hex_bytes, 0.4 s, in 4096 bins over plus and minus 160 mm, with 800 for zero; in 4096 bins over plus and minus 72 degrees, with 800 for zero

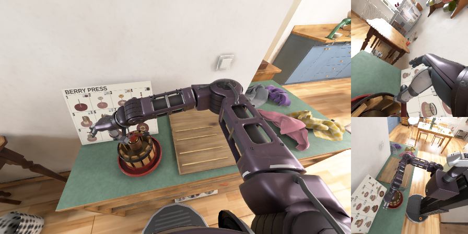R -262 384 249, -30 95 2, -95 -30 9, 81, tips 15 -9 103, 20 89 104, 5 89 105, -8 33 55, -18 33 50. Base. Camera 1383, 0 74 68, 100 0 0

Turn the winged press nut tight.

5516627758008008000007EE8067F8800800800800800800800800800800800800800800800
